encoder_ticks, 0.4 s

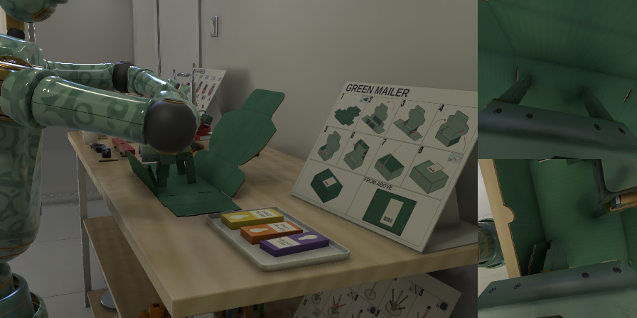R joints 93 39 -84 122 108 -85 17, 438 -58 26, 0 37 -93, 100 0 0, 0. L joints 106 19 -98 99 111 -97 109, 526 38 16, 14 0 -99, -3 -100 0, 96. Torso joints 187. Base. Camera 150 -1299 332, 36 91 -19, 93 -37 0
3107,2495,1087,3440,3274,1086,2236,0,3254,2263,937,3176,3309,942,3293,96,187,0,0,2048

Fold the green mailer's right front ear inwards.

3117,2581,1112,3440,3324,1073,2151,0,3242,2263,935,3175,3299,949,3285,96,186,0,0,2048
